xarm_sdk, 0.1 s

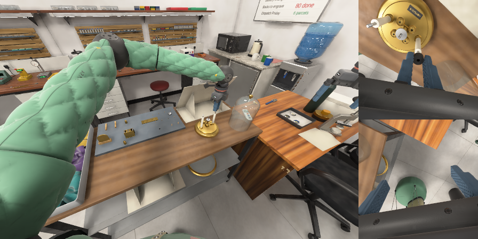R 618 -624 322, 1 0 -100, -40 -91 0, 110. L 762 -187 163, 0 0 -100, 78 -63 0, 18. Base. Head 4 41. Camera 147 -2 602, 75 5 -66, 7 -100 -1
right.set_servo_cartesian([617.5, -623.8, 321.8, -179.9, -0.3, -23.8])
right.set_gripper_position(850)
left.set_servo_cartesian([761.9, -186.7, 162.5, 179.9, 0.2, 51.0])
left.set_gripper_position(138)
base.move(0.0, 0.0, 0.0)
head.move(3.9, 41.0)

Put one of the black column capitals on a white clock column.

right.set_servo_cartesian([617.0, -623.7, 322.2, -179.9, -0.3, -23.8])
left.set_servo_cartesian([760.9, -186.7, 153.7, 180.0, 0.1, 51.0])
left.set_gripper_position(80)
